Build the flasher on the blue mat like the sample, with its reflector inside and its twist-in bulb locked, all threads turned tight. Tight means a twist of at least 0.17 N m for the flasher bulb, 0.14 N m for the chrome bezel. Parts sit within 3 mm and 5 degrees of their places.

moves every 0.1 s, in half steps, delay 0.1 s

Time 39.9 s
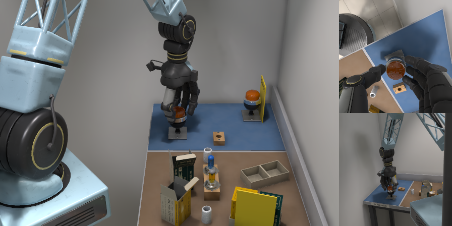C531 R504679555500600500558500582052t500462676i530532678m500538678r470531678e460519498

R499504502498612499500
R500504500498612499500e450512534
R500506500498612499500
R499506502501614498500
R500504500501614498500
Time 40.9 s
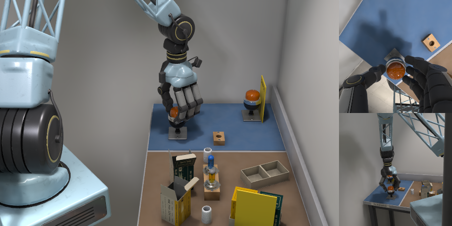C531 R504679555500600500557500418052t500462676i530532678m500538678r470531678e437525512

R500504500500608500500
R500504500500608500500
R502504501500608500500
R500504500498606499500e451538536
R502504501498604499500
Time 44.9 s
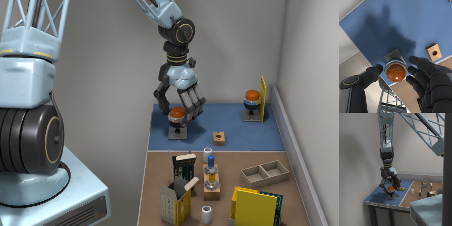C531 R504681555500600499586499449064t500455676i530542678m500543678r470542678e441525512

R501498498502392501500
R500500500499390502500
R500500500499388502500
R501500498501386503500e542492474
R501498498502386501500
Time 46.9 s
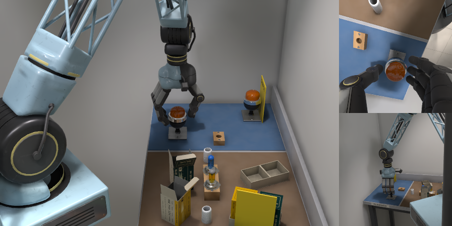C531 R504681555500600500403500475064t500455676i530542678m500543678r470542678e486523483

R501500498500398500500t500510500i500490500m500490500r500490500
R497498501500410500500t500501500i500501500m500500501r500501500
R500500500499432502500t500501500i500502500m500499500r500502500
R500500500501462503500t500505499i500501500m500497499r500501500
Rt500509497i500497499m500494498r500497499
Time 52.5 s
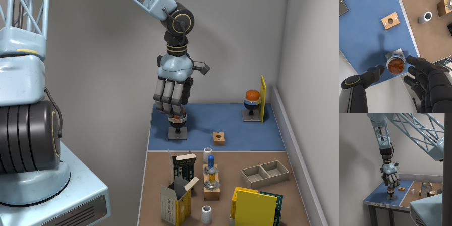C531 R504671555500600500451500413064t500457676i530537677m500545678r470537677e420530518

R502400501t500488500i500513500m500511499r500513500e476466457
R502416501m500507500
R501440503m500503500
R501458503i500502500m500499500r500502500
R500478500m500498500
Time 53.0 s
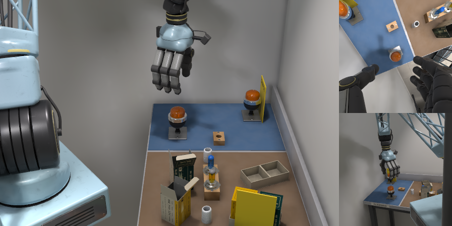C531 R504648555501600500451500413091t500443676i530555678m500558678r470554678e415522508

Rm500498500
hold
hold
hold
hold
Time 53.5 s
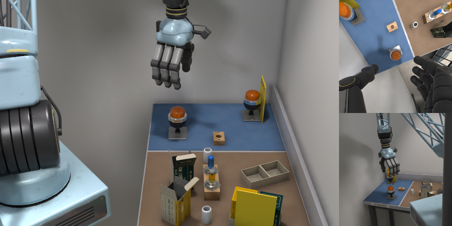C531 R504646555500600500451500413090t500443676i530555678m500556678r470555678e415521507

hold
hold
hold
hold
hold
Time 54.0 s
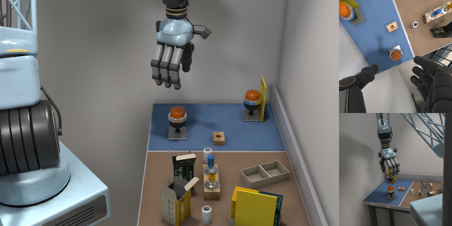C531 R504646555500600500451500413090t500443676i530555678m500556678r470555678e415521507

hold
hold
hold
hold
hold
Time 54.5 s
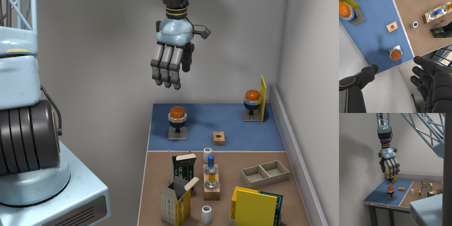C531 R504646555500600500451500413090t500443676i530555678m500556678r470555678e415521507

done
